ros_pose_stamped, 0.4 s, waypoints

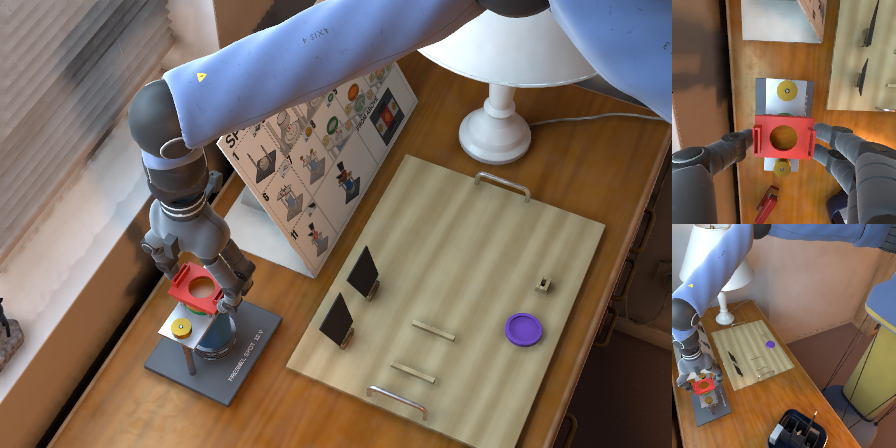R 918 -270 940, -2 2 -100, -100 7 2, 71, tips 0 -48 176, 15 46 178, -15 46 178. Base. Camera 406 408 2222, 24 -53 -81, -92 -39 -1
pose: {position: {x: 0.9182, y: -0.2702, z: 0.9396}, orientation: {x: -0.680, y: 0.733, z: 0.012, w: 0.001}}
gripper: {position: 0.0713}
thumb: {thumb_x: 0.0000, thumb_y: -0.0475, thumb_z: 0.1762}
index: {index_x: 0.0152, index_y: 0.0462, index_z: 0.1778}
middle: {middle_x: -0.0152, middle_y: 0.0463, middle_z: 0.1779}
base: {forward: 0.0000, left: 0.0000, turn_left: 0.000}

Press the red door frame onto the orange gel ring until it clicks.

pose: {position: {x: 0.9172, y: -0.2699, z: 0.9263}, orientation: {x: -0.680, y: 0.733, z: 0.013, w: 0.000}}
gripper: {position: 0.0566}
thumb: {thumb_x: 0.0000, thumb_y: -0.0175, thumb_z: 0.1697}
index: {index_x: 0.0152, index_y: 0.0227, index_z: 0.1733}
middle: {middle_x: -0.0152, middle_y: 0.0223, middle_z: 0.1740}
